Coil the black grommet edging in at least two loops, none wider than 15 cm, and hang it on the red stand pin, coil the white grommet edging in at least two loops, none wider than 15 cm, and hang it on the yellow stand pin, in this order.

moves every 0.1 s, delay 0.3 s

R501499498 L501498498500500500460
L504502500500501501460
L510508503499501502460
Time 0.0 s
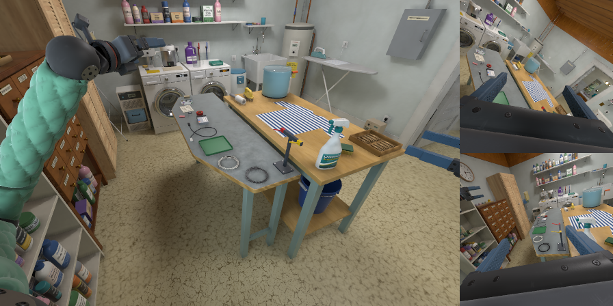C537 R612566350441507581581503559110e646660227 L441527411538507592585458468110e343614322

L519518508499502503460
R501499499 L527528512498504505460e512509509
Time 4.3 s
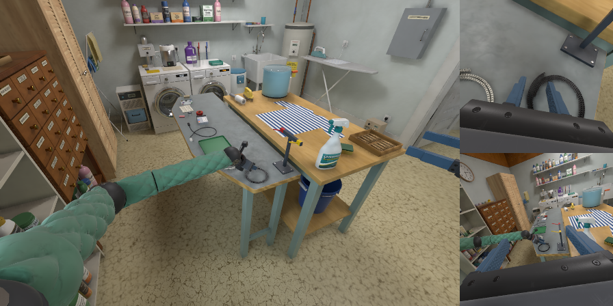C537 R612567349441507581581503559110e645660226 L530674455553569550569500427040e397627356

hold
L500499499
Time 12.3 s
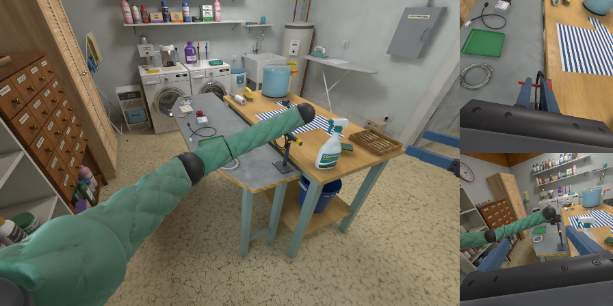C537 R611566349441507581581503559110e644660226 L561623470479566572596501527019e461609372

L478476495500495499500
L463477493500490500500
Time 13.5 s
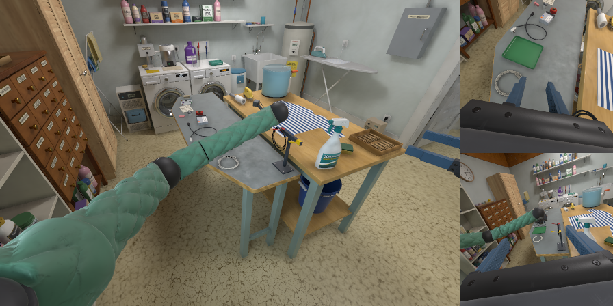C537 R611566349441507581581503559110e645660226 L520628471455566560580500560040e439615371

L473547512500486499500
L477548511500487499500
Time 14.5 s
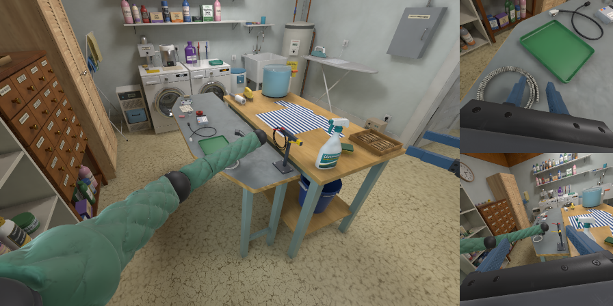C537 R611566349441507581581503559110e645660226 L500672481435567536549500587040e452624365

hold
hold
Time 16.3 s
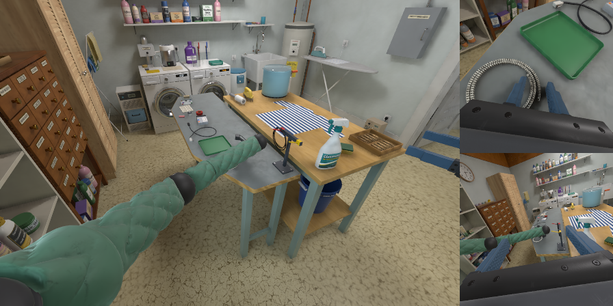C537 R611566349441507581581503559110e645660226 L500677482435567536548500588039e454625365

hold
L499498498
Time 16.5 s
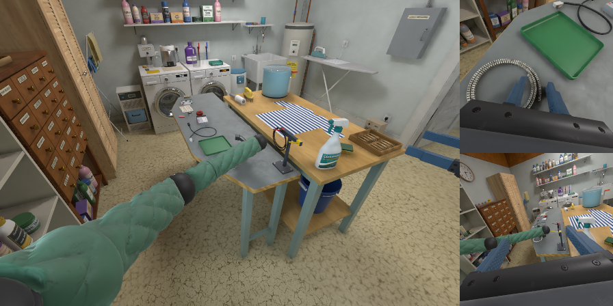C537 R611567349441507581581503559110e645660226 L500677482435567536549500587040e454625365

hold
L499498499500500500460
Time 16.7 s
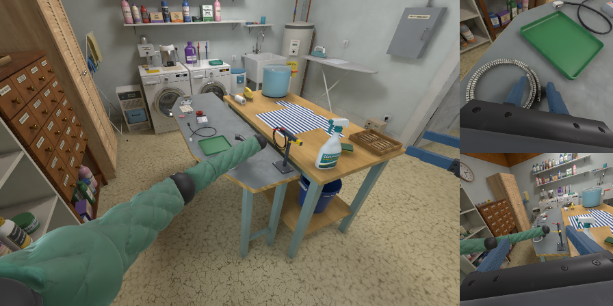C537 R611566349441507581581503559110e645660226 L500677482435567536549500587040e454625365

hold
hold
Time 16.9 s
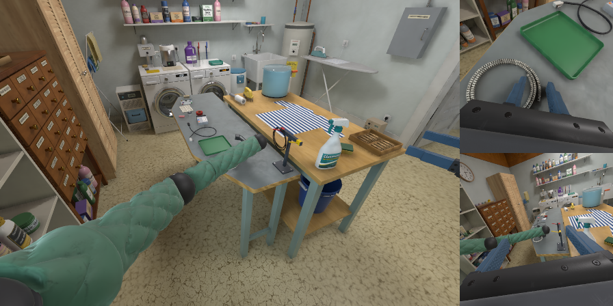C537 R611566349441507581581503559110e645660226 L500677481435567536549500587040e454625365

hold
hold
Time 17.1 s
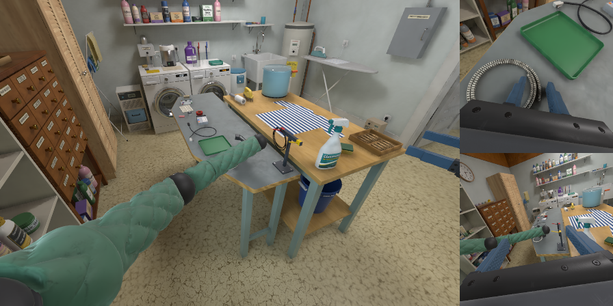C537 R611566349441507581581503559110e645660226 L500677482435567536549500587040e454625365

hold
hold
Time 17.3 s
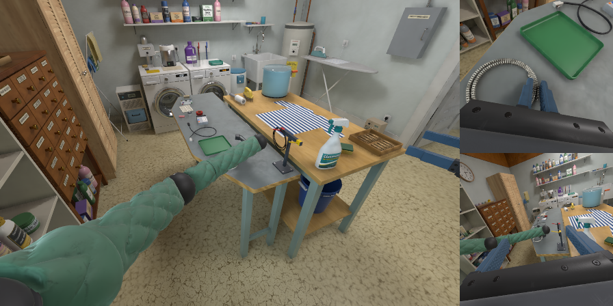C537 R611566349441507581581503559110e645660226 L500677482435567536549500587008e454625365

hold
L499492498
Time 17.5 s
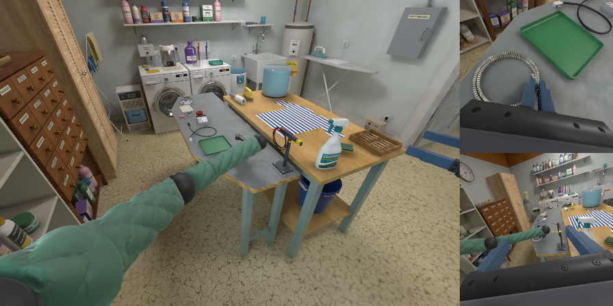C537 R611566349441507581581503559110e645660226 L500677482435567536549500587007e454625365

L499484496
L499474494501501499500
L499467491500504499500
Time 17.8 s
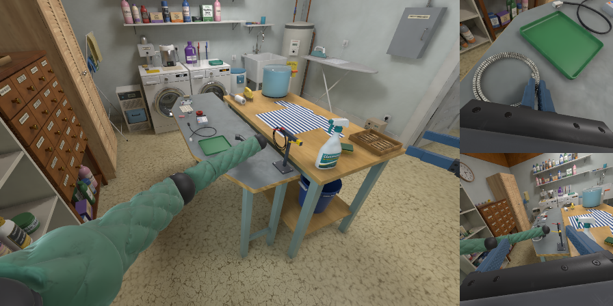C537 R611566349441507581581503559110e645660226 L500676481435567536549501587007e453625365

L502458488500507500500
L505453486500509500500
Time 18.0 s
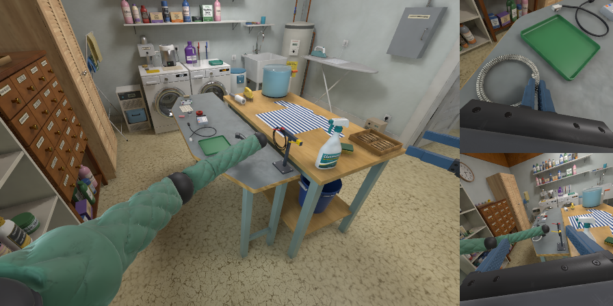C537 R611566349441507581581503559110e645660226 L500672480435567537550500587007e450625365

L509450482500511500500
L512451479499512500500
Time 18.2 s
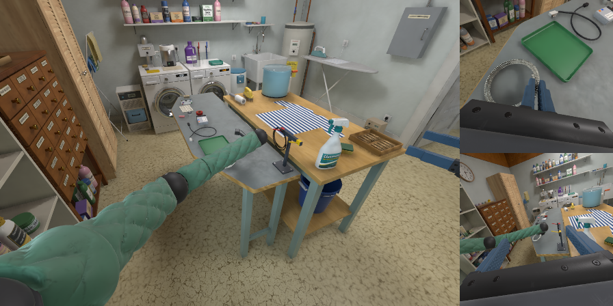C537 R611566349441507581581503559110e645660226 L500666479437567539553500585007e447625365

L517454475499512500500
L520457473500512500500
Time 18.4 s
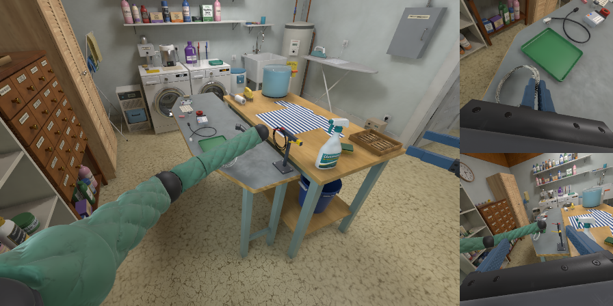C537 R611566349441507581581503559110e645660226 L502656476440567544559499581007e442624366

L524461469500512500500
L527465467499512500500
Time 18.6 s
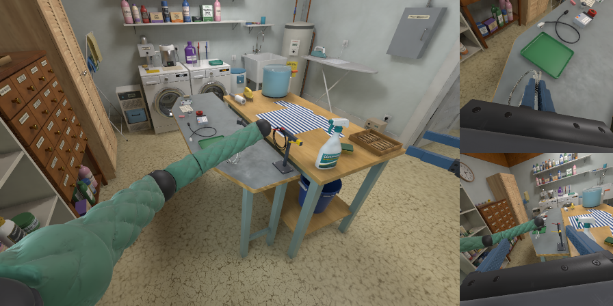C537 R611566349441507581581503559110e645660226 L505646471444567549566500575007e437623367

L530471466499512500500
L533473464499512500500
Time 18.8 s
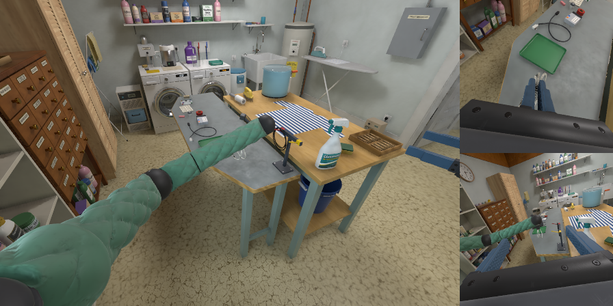C537 R611566349441507581581503559110e645660226 L511636464450567555574499567007e433622367

L535478463499512499500
L536481463500513499500
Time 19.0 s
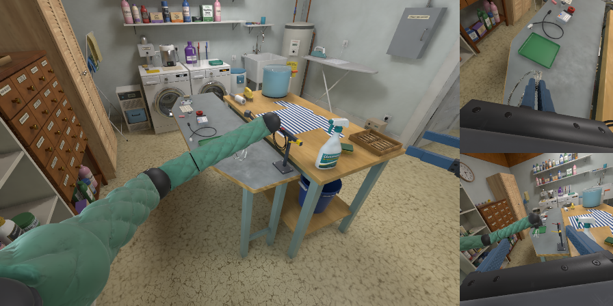C537 R611566349441507581581503559110e645660226 L517630457455567559579500561007e433621367

L537485464500513500500
L540486465500513500500
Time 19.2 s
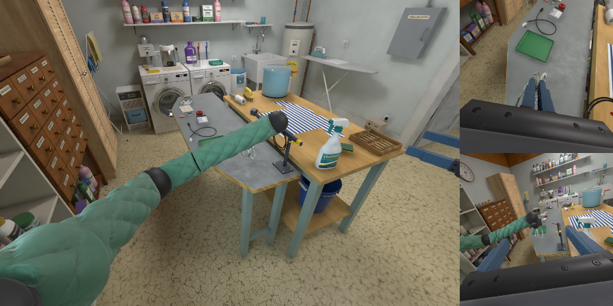C537 R611566349441507581581503559110e645660226 L525625449461568562584500554006e434621368

L540489471499512499500
L539492477499511499500
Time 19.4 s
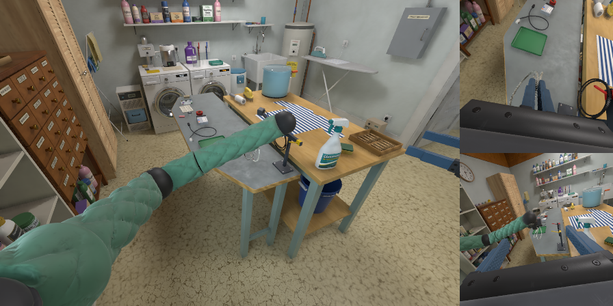C537 R611566349441507581581503559110e645660226 L532622442466568565589500546006e436621368

L534495485500509500500
L528496493500508500500
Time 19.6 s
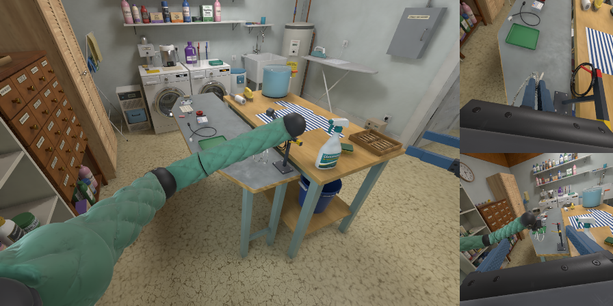C537 R611566349441507581581503559110e645660226 L539620437471568567592500540006e438621368

L520497499
L512498502500503499500
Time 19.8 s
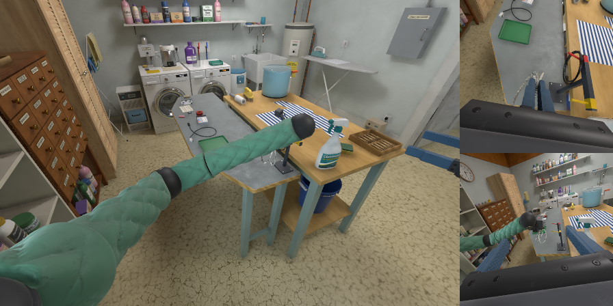C537 R611566349441507581581503559110e645660226 L547619433476568569594500534006e442621368

L504499501
L500498500500502500500
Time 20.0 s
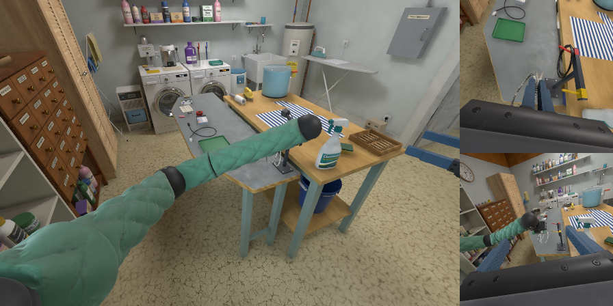C537 R611567349441507581581503559110e644660226 L554619432479568570596500529006e447620369

L499498499
hold
